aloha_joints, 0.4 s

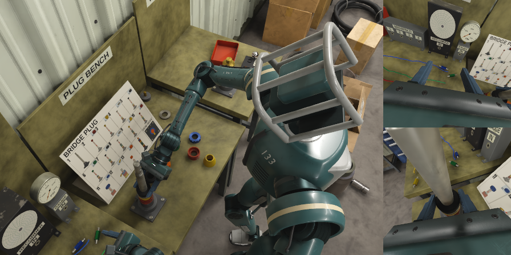R joints 54 43 -86 104 36 -25 -152, 498 -45 154, 52 63 -58, 78 -62 2, 53. L joints 49 54 -59 105 -143 35 35, 599 194 281, 81 -37 -46, -42 -91 1, 69. Torso joints 454. Base. Camera 324 502 1299, -1 -58 -81, -100 3 -1
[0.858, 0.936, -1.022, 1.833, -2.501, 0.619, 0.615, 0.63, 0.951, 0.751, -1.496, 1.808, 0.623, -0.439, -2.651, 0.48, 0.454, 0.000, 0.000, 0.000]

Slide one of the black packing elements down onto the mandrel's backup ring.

[0.863, 0.936, -1.022, 1.836, -2.497, 0.624, 0.614, 0.63, 0.944, 0.763, -1.492, 1.824, 0.608, -0.441, -2.641, 0.42, 0.453, 0.000, 0.000, 0.000]
